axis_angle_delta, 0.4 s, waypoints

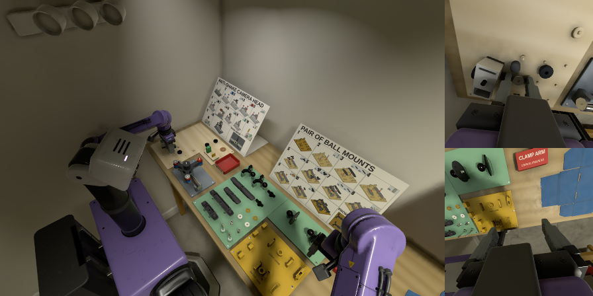R 401 -409 228, 0 0 -100, 0 -100 0, 94. L 351 456 18, 0 0 -100, 0 -100 0, 32. Base. Camera 102 -371 811, 42 57 -70, 79 -61 -2

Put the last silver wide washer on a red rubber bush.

right position: 0.0 0.0 0.0
left position: 0.0 0.1 0.0; gripper: 1.8
